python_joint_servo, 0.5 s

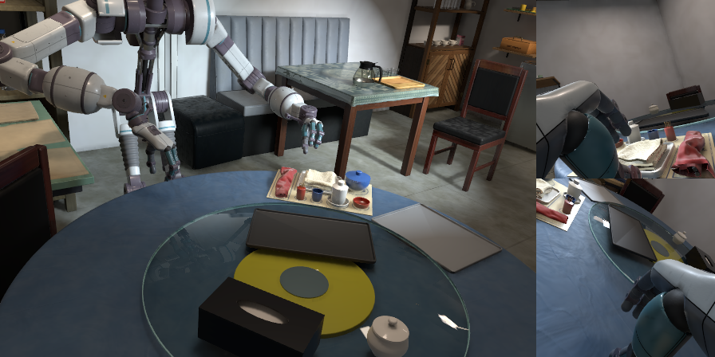R joints 85 58 -82 116 46 -48 40, 672 -162 110, 4 3 -100, 87 49 5, 58, tips 21 19 154, 30 97 155, 5 97 155. L joints -2 44 18 100 135 -29 -73, 594 496 94, 61 -46 -64, -71 4 -71, 45, tips 21 -25 153, 30 -91 154, 6 -91 154. Torso joints 483. Base. Camera 2048 -608 794, -76 48 -43, 49 86 9
right.servo_j([1.481, 1.006, -1.437, 2.016, 0.795, -0.846, 0.690])
right.gripper.move(0.058)
right.move_thumb(0.021, 0.019, 0.154)
right.move_index(0.030, 0.097, 0.155)
right.move_middle(0.005, 0.097, 0.155)
left.servo_j([-0.035, 0.767, 0.316, 1.748, 2.359, -0.499, -1.273])
left.gripper.move(0.045)
left.move_thumb(0.021, -0.025, 0.153)
left.move_index(0.030, -0.091, 0.154)
left.move_middle(0.006, -0.091, 0.154)
torso.move(0.483)
base.move(0.000, 0.000, 0.000)

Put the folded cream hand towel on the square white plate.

right.servo_j([1.478, 1.004, -1.438, 2.014, 0.794, -0.845, 0.690])
right.gripper.move(0.059)
right.move_middle(0.006, 0.097, 0.154)
left.servo_j([-0.084, 0.807, 0.329, 1.765, 2.388, -0.481, -1.235])
torso.move(0.484)
